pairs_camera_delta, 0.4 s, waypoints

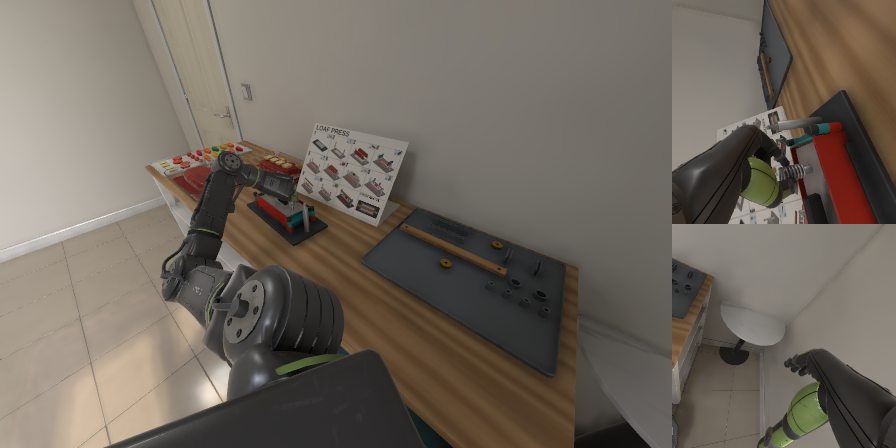R 340 270 -136, 0 80 60, 94 -20 26, 96, tips 15 -12 123, 21 106 124, 4 106 125, -13 107 122, -28 104 102. L -151 -83 751, 19 14 97, -95 -22 22, 7, tips 15 -31 124, 15 -61 125, 6 -45 63, -10 -43 56, -22 -41 51. Base. Head 71 37. Camera 498, 0 -80 -61

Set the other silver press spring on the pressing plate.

R: position x=+0 y=+0 z=+0 thumb thumb_x=+0 thumb_y=+0 thumb_z=+0 | L: position x=-1 y=+6 z=+6 rotation rx=+0.0 ry=+0.4 rz=+0.2 grip=-7 thumb thumb_x=+1 thumb_y=-13 thumb_z=-3 index index_x=+2 index_y=+14 index_z=-5 middle middle_x=+0 middle_y=+0 middle_z=+0 ring ring_x=+0 ring_y=+0 ring_z=+0 little little_x=+0 little_y=+0 little_z=+1 | base forward=+0 left=+0 turn_left=+0.0
